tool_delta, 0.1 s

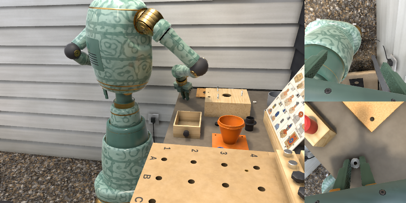R 191 660 1600, 23 94 27, 73 1 -68, 19. L -298 666 1727, 11 99 -5, 55 -1 84, 110. Base. Camera 1395, -1 39 92, 100 4 0

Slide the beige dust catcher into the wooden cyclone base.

R503501492499500503481 L500500500 B500500500
